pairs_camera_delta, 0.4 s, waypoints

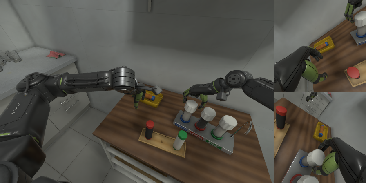R 289 62 593, 2 74 67, -74 -44 51, 61, tips 15 9 124, 24 85 126, 6 85 125, -10 40 66, -22 39 59. L 9 51 545, 0 75 66, -33 62 -71, 47, tips 15 -16 124, 24 -78 125, 6 -78 125, -10 -40 66, -21 -39 60. Base. Head 19 41. Camera 609, 0 -75 -66

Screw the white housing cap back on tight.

R: position x=-1 y=+4 z=+1 rotation rx=-0.7 ry=-24.2 rz=-21.7 grip=+1 thumb thumb_x=+0 thumb_y=+0 thumb_z=+0 index index_x=+0 index_y=+0 index_z=+0 middle middle_x=+0 middle_y=+1 middle_z=+0 ring ring_x=+0 ring_y=+0 ring_z=-1 little little_x=+0 little_y=+0 little_z=-1 | L: position x=+0 y=+0 z=+0 grip=+1 thumb thumb_x=+0 thumb_y=+1 thumb_z=+0 index index_x=+0 index_y=+0 index_z=+0 middle middle_x=+0 middle_y=+0 middle_z=+0 ring ring_x=+0 ring_y=+0 ring_z=+0 little little_x=+0 little_y=+0 little_z=+0 | base forward=+0 left=+0 turn_left=+0.0 | head pan=-0.1 tilt=+0.0
